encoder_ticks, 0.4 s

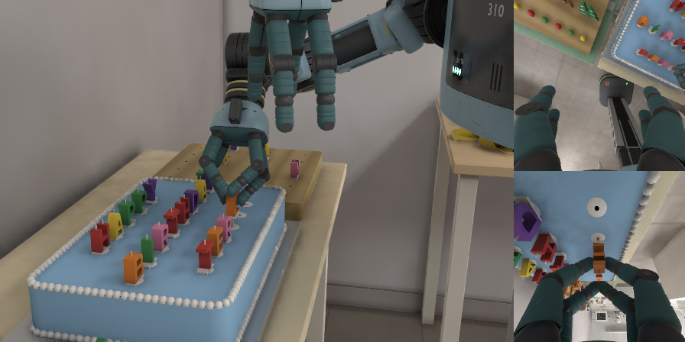R joints 51 44 -58 117 -110 68 85, 463 -40 996, 24 54 -81, -92 40 0, 7, tips 19 -12 130, 19 12 130, -19 5 128, -19 -5 128. L joints 130 50 -109 100 -64 98 -42, 452 225 1185, 0 0 -100, 0 -100 0, 112, tips 19 66 131, 19 -66 131, -19 -66 131, -19 66 131. Torso joints 746. Base. Camera 603 815 1314, -19 -93 -31, -98 20 1
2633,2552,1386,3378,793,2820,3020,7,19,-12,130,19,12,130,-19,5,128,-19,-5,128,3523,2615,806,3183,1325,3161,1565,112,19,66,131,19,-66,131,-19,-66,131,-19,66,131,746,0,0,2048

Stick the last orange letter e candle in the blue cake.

2613,2552,1374,3369,774,2797,3010,0,19,9,119,17,-21,108,-19,-19,111,-19,20,111,3523,2615,806,3183,1325,3161,1564,112,19,66,131,19,-66,131,-19,-66,131,-19,66,131,746,0,0,2048
